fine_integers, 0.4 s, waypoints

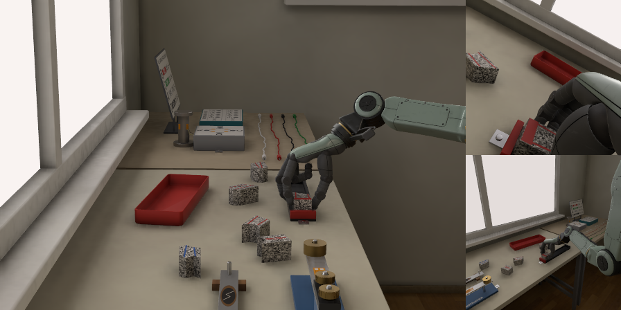R 478 -257 40, 22 11 -97, 92 -36 16, 35, tips 20 27 148, 31 82 150, 8 82 149, -13 52 67. Base. Camera 1181 1309 544, -31 -92 -23, -95 32 1
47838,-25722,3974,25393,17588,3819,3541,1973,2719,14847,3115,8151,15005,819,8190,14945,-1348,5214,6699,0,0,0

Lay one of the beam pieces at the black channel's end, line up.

47797,-25655,4005,25403,17580,3816,3403,1932,2671,14846,3112,8164,15009,820,8200,14948,-1346,5218,6691,0,0,0
